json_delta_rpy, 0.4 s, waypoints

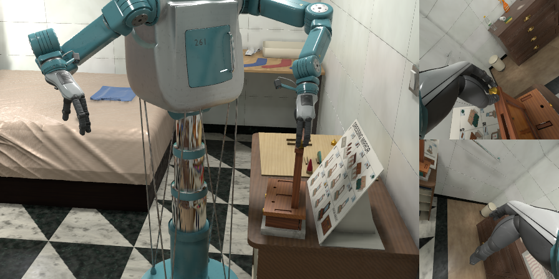R 189 -540 395, -1 1 -100, 100 -1 -1, 96, tips 15 -12 123, 21 106 124, 4 106 125. L 518 2 305, 2 -3 -100, -72 69 -3, 15, tips 17 -31 124, 25 -62 126, 5 -60 125. Base. Camera 1310 -1065 832, -69 62 -38, 66 75 1

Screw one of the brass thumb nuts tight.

{"right": {"position": {"x": 0.2, "y": 0.2, "z": -0.2}, "thumb": {"thumb_x": 0.0, "thumb_y": 0.1, "thumb_z": 0.0}, "index": {"index_x": 0.0, "index_y": -0.1, "index_z": 0.0}}, "left": {"position": {"x": -0.2, "y": 0.1, "z": 0.1}, "rotation": {"roll": 0.0, "pitch": 0.0, "yaw": -0.3}, "grip": 0.22, "thumb": {"thumb_x": 0.1, "thumb_y": 3.0, "thumb_z": 0.3}, "index": {"index_x": 0.1, "index_y": -3.6, "index_z": -0.2}, "middle": {"middle_x": -0.2, "middle_y": -2.8, "middle_z": 0.4}}, "base": {"forward": 0.1, "left": -0.1, "turn_left": 0.0}}
